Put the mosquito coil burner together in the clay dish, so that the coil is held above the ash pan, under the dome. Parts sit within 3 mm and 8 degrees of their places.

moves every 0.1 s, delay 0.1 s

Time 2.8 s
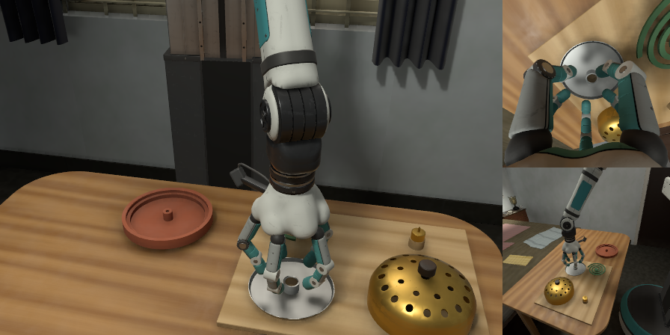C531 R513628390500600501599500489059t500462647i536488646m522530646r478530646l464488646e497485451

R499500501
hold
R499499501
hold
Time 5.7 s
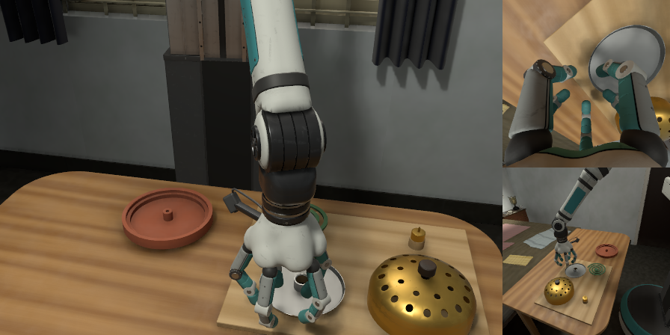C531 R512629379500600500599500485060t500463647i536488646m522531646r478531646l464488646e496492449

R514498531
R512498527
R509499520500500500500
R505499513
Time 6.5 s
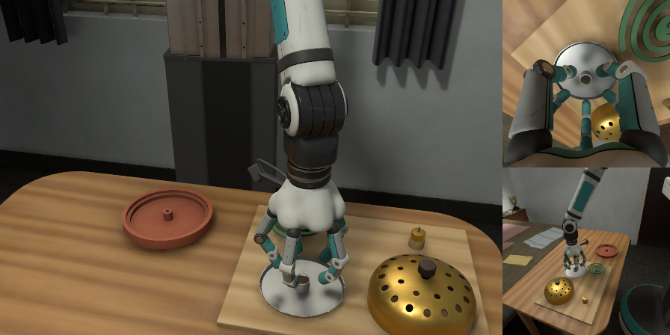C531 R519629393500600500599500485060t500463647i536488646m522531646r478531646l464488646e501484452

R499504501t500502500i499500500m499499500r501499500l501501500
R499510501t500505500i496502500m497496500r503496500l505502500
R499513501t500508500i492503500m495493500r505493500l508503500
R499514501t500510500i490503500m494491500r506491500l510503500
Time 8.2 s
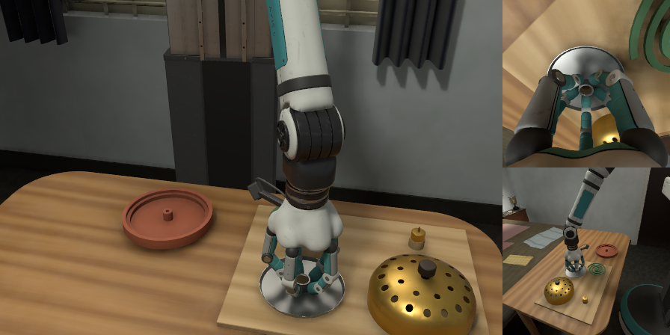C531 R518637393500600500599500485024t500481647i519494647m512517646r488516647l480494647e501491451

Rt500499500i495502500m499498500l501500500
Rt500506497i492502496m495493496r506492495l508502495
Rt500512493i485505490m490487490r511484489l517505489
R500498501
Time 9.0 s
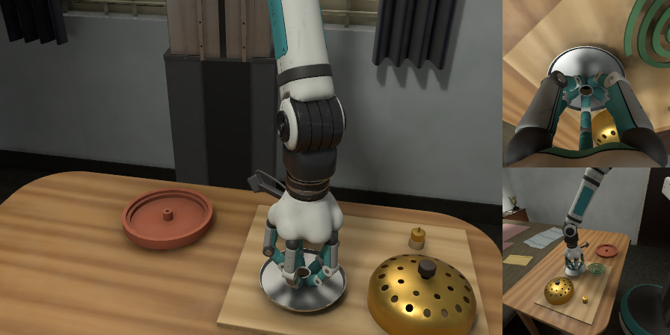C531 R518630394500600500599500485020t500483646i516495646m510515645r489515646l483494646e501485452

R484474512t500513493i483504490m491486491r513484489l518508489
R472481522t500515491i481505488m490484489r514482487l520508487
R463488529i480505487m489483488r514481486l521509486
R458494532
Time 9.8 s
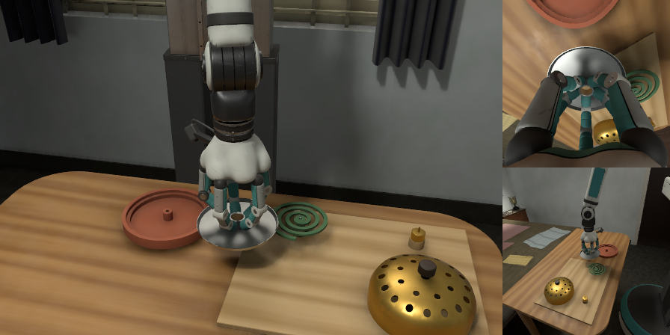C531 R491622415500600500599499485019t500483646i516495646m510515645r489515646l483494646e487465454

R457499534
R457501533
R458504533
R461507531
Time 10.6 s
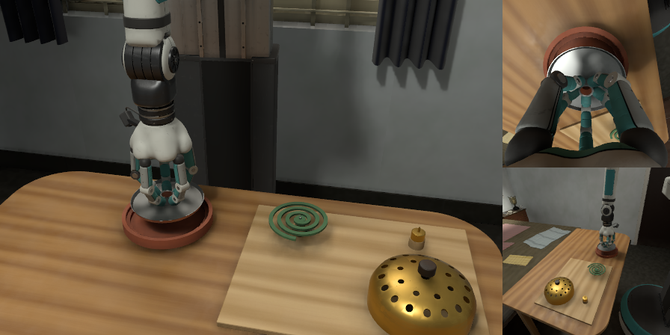C531 R460628438500600500599500485019t500483646i516495646m510515645r489515646l483494646e463465455

R499505502
hold
hold
hold
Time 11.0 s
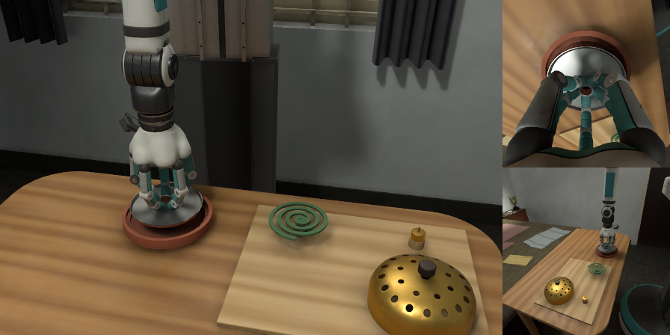C531 R460630438500600500599500485019t500483646i516495646m510515645r489515646l483494646e462467454

R500501500
R500504500i480504488r515481486l520509487
R500507500
R500509500
R499509501
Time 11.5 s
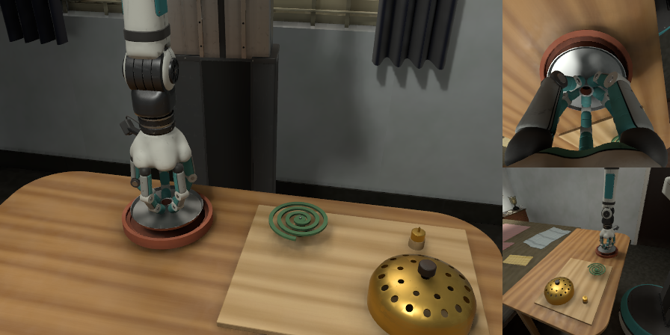C531 R460632438500600500599500485019t500483646i516495646m510515645r489515646l483495646e462469453

R499509502
R499508501
R500506501
hold
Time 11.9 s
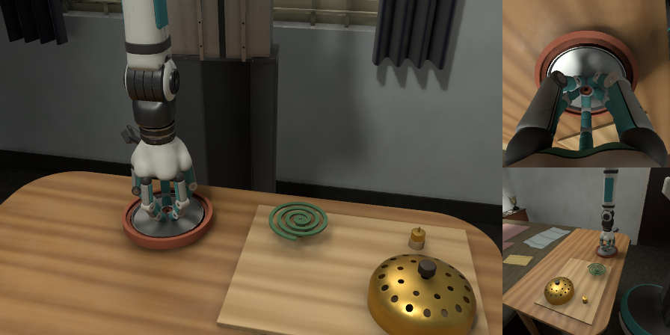C531 R460637438500600500599500485019t500483646i516495646m510515645r489515646l483495646e462473452

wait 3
Rt500511494i485503491m492487492r511486490l515507491
Rt500504498i495501497m497495497r504495497l505502497
Rt500499500i501500500m500501500r500501500l499500500
hold
R499499501t500499500m500501500r500501500
R499498500i500500499m501500500r500501500l500500499
R500492500t500497499i502499499m502502499r498502499l498499499
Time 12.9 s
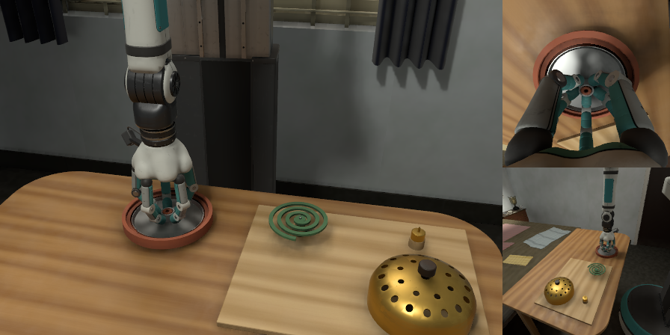C531 R460637438500600500599500485024t500481646i518494646m511517646r488517647l481494646e462473452

R501484501t500495500i505498500m504504500r497504500l495498500
R506474500i506498500
R514467498i504498501m502503501
R528469496i502499501m500501501r499501500
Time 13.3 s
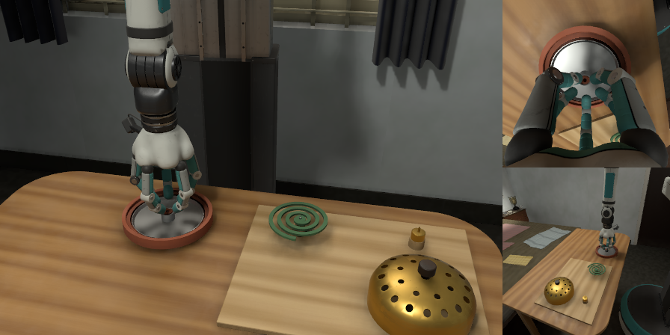C531 R463626437500600500599500485033t500476646i523492646m515520646r486520647l477492646e465463455

R541476494t500499500
R548484492
R549490491
R549495491
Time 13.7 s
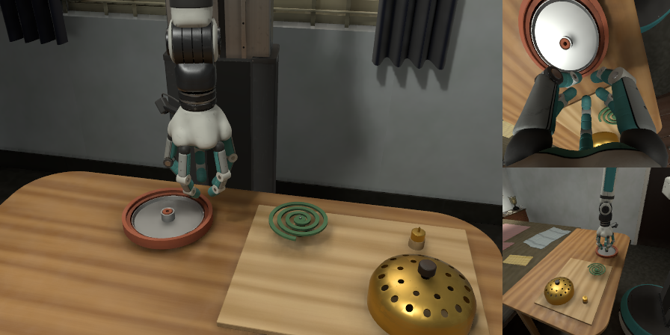C531 R481619434500600500599500485034t500475646i524492647m514520647r485520647l476492646e477457457

R550498492
R550499492
R550499492
R550499492
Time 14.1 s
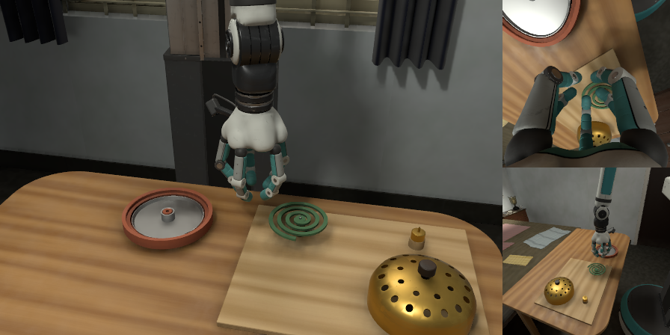C531 R506618430499600500599501485034t500475646i524492647m514520647r485520647l476492646e497459460

R550499492
R549499492
R549499492
R550499492
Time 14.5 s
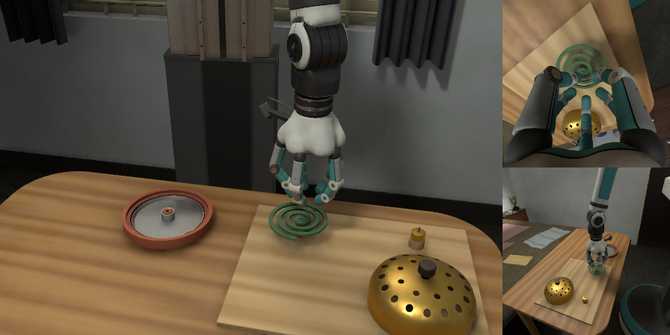C531 R526618426499600500599501485034t500475646i524492647m514520647r485520647l476492646e507461462

R550499492
R550499491
R549500492
R549502492
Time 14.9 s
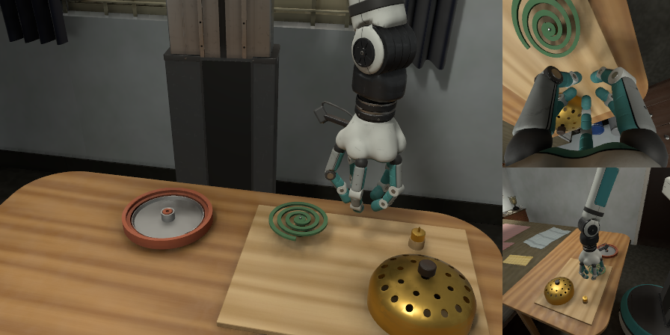C531 R551619421499600500599501485034t500475646i524492647m514520647r485520647l476492646e521469466

R547504492
R538509494
R528513496
R515513498
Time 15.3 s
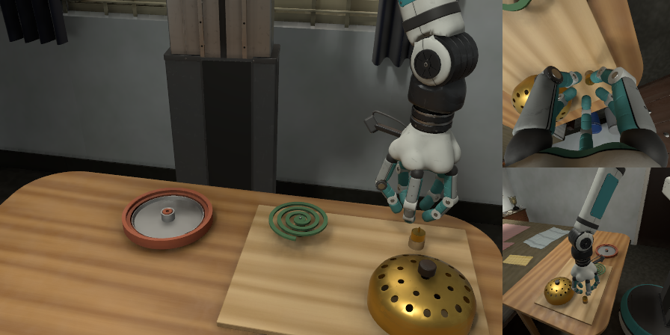C531 R568623418499600500599501485034t500475646i524492647m514520647r485520647l476492646e529480468

R504510500
R499505500
R499501501
hold
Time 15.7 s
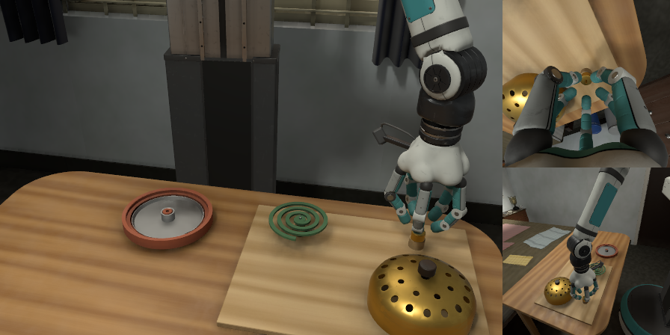C531 R570626418500600500599500485034t500475646i524492647m514520647r485520647l476492646e530483467

hold
R499504501
R498509501
R498513501
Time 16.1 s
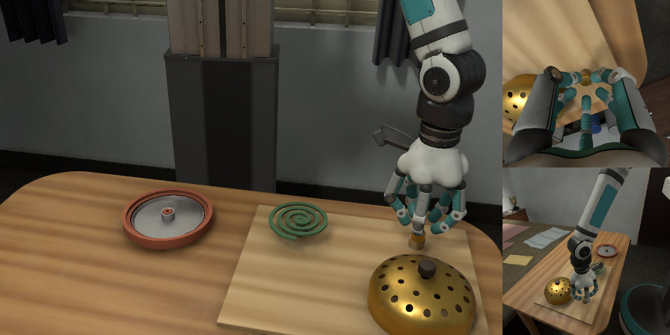C531 R570629418500600500599500485034t500475646i524492647m514520647r485520647l476492646e530485467

R499513501500500500500
R499511502
R500506501
R499502501
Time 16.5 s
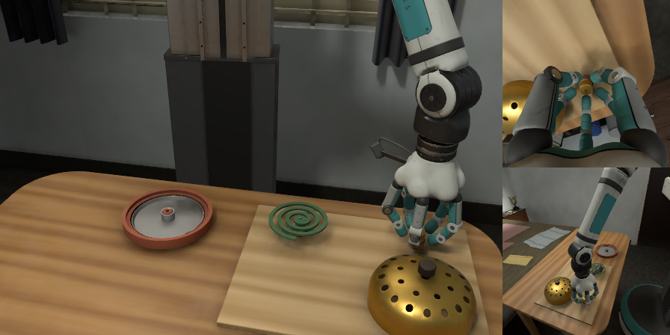C531 R570634418500600500599500485034t500475646i524492647m514520647r485520647l476492646e531490467

R499500501
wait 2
Rt500501500i498501500m499498500r501498500l501500500
Rt500505500i495502500m497495500r503496500l504501500
Rr503496500
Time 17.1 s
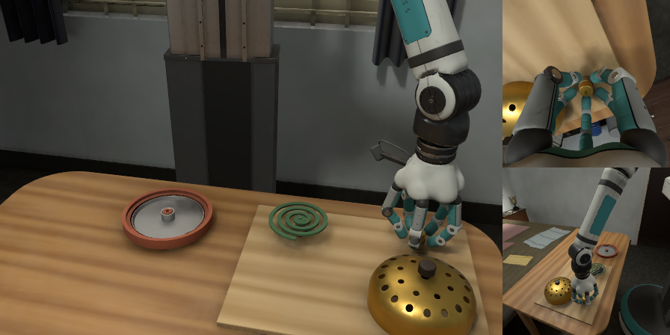C531 R570634418500600500599500485031t500476646i523493647m514519647r486519647l477492646e531490467

Rt500505500i495502500m497495500r503496500l504502500
Rt500505500i495502500m497495500r503495500l504502500
Rt500505500i495502500m497495500r503495500l504502500
Rt500505500i494502499m496495499r503495499l505501500
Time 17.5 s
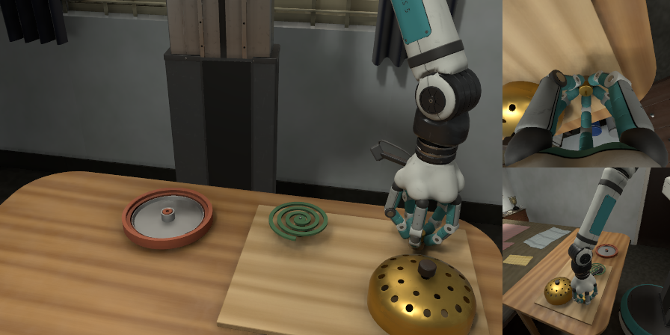C531 R570634418500600500599500485020t500482647i517495647m511514648r489515647l481494647e531490467

Rt500499500i499500499m499499499r501499499l505501500
R499499501t500504497i494502496m496494496r504494496l505501497
Rt500509495i488504493m492488492r509489493l511504493
Rt500514492i481506489m488483488r512484489l517506489
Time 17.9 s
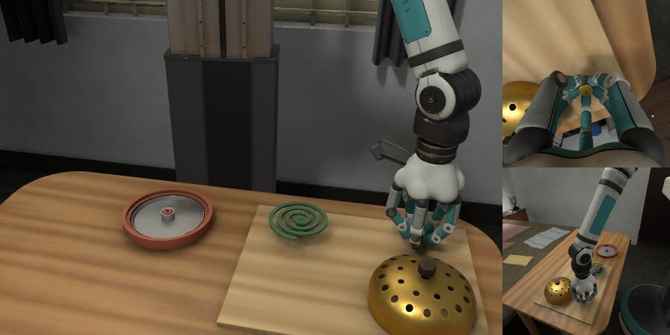C531 R570634418500600500599500485019t500482647i516495647m510513647r490514647l483494647e531490467

Rt500514492m488484488
R499497501t500514493
R499492501t500513493r511484489
R499485501l517505490
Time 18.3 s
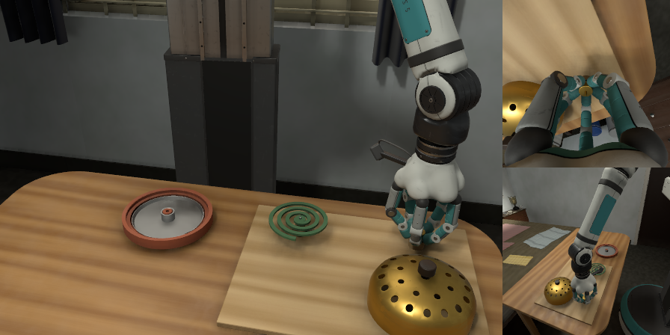C531 R570633418500600500599500485017t500483646i515495646m510513647r490513647l483495646e530489467

R495479502
R488475503
R474477505
R460482508
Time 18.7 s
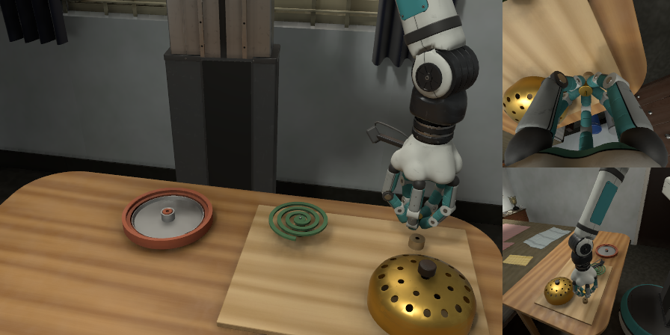C531 R564624419500600500599500485017t500483646i515495646m510513647r490513647l483495646e527478467

R451489510
R448494510
R447497510
R448498510
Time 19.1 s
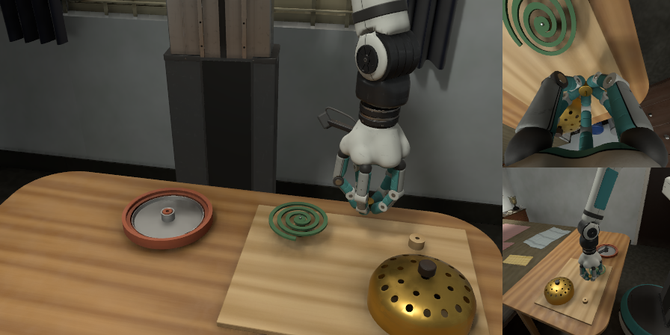C531 R545621423500600500599500485017t500483646i515495646m510513647r490513647l483495646e520469465

R448499511
R447499511
R447499510
R447499510
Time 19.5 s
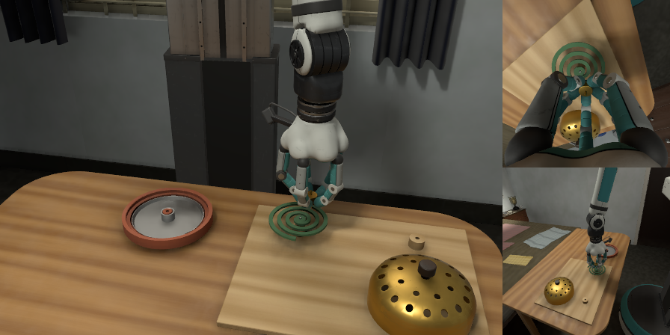C531 R521621427500600500599500485017t500483646i515495646m510513647r490513647l483495646e508463461

R448499510
R448499511
R447499511
R447499510
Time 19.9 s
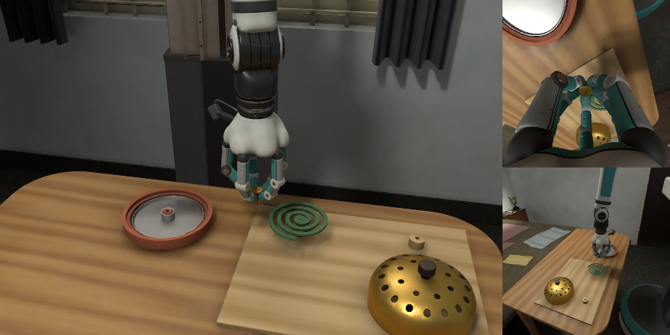C531 R498621431500600500599500485017t500483646i515495646m510513647r490513647l483495646e494460458

R448499510
R448500510
R448503510
R451506510
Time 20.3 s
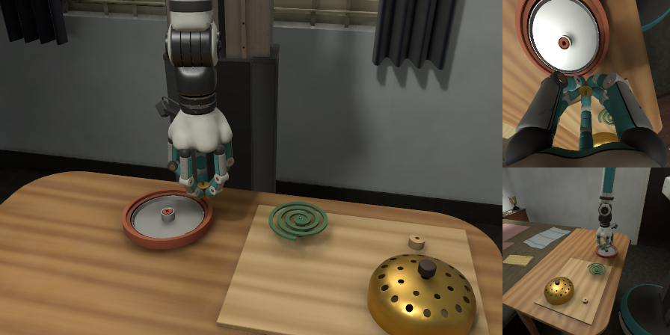C531 R472621436500600500599500485017t500483646i515495646m510513647r490513647l483495646e473459457

R462510509
R474512506
R487512503
R496510502
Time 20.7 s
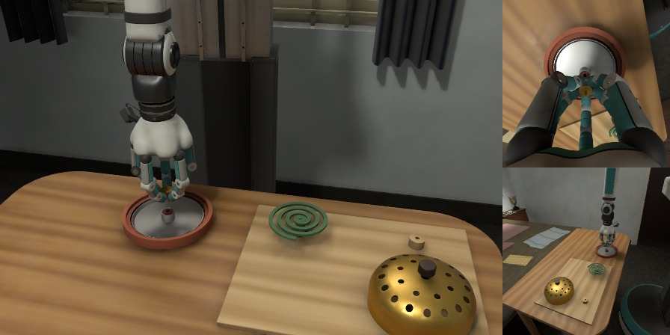C531 R460627438500600500599500485017t500483646i515495646m510513647r490513647l483495646e463464455

R499505500
Rm489485490l518504489
hold
hold
